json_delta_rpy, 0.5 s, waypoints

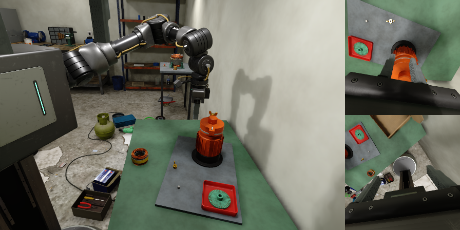R 452 -64 1354, 0 0 -100, 0 -100 0, 110. L 478 464 1030, 0 0 -100, -29 96 0, 34. Base. Camera 647 -216 1372, -33 83 -45, 92 39 4

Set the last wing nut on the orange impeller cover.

{"right": {"position": {"x": -0.2, "y": 0.1, "z": -0.2}}, "left": {"position": {"x": -34.3, "y": -67.0, "z": -48.6}, "rotation": {"roll": -0.1, "pitch": 0.1, "yaw": 58.1}}}
